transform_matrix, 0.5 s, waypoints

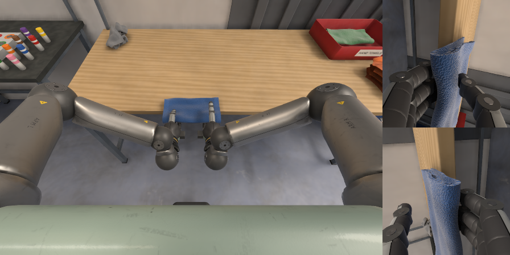R 536 -83 808, 95 -1 -32, -32 1 -95, 51, tips 0 -62 151, 23 10 146, 0 7 146, -23 10 147. L 535 77 807, 95 -1 -33, 33 0 95, 12, tips 0 24 153, 23 -10 147, 0 -6 146, -23 -10 147. Base. Head 0 57. Camera 124 0 1369, 54 0 -84, 0 -100 0
right matrix: -0.010 -0.316 0.949 0.536 -1.000 0.005 -0.009 -0.083 -0.002 -0.949 -0.316 0.808; gripper: 0.051; thumb: 0.000 -0.062 0.151; index: 0.023 0.010 0.146; middle: 0.000 0.007 0.146; ring: -0.023 0.010 0.147
left matrix: 0.009 0.326 0.945 0.535 1.000 0.004 -0.010 0.077 -0.007 0.945 -0.326 0.807; gripper: 0.012; thumb: 0.000 0.024 0.153; index: 0.023 -0.010 0.147; middle: 0.000 -0.006 0.146; ring: -0.023 -0.010 0.147
base: 0.000 0.000 0.000
head: 0.000 1.000

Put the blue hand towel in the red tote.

right gripper: 0.026; thumb: 0.000 -0.037 0.154; ring: -0.023 0.009 0.146
left matrix: 0.009 0.326 0.945 0.534 1.000 0.003 -0.010 0.077 -0.007 0.945 -0.326 0.807; gripper: 0.000; thumb: 0.000 0.015 0.150
